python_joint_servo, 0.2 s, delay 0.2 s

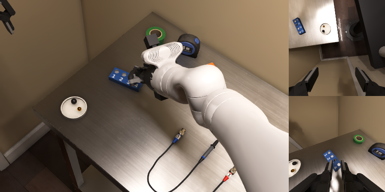R joints -24 35 -47 108 -41 13 84, 592 -82 115, 42 62 -66, 82 -57 -1, 20. L joints -4 5 -18 98 -5 73 94, 406 216 214, 6 -12 -99, -95 29 -9, 85. Camera 116 -322 796, 50 24 -83, 51 -86 6
right.servo_j([-0.422, 0.611, -0.823, 1.887, -0.713, 0.230, 1.460])
right.gripper.move(0.020)
left.servo_j([-0.063, 0.079, -0.316, 1.703, -0.079, 1.274, 1.640])
left.gripper.move(0.085)

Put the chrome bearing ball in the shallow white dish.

right.servo_j([-0.507, 0.729, -0.965, 1.924, -0.724, 0.101, 1.571])
left.servo_j([-0.062, 0.080, -0.316, 1.701, -0.077, 1.275, 1.637])
